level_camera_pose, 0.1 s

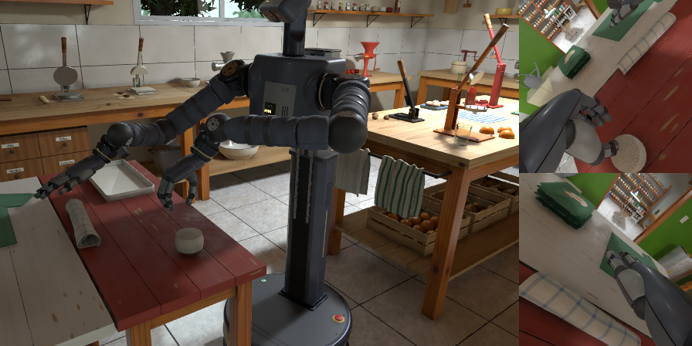R -504 500 1078, -14 99 -10, -82 -17 -54, 29, tips 56 104 74, 27 143 97, 5 153 102, -18 145 97, -40 121 88. L -198 451 980, 0 100 0, 95 0 32, 31, tips 15 -24 124, 21 -70 126, 4 -70 125, -13 -71 122, -27 -73 109. Base. Camera 588, 1 35 94, 100 -2 0
R374625519486599490418483446029t500500500i500500500m500500500r500500500l500500500 L450613495500600500595500532031t500500500i500500500m500500500r500500500l500500500 B500500500

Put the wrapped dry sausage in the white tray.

R374625519486598490418483446029t503498501i500500501l499502497 Lm500501500
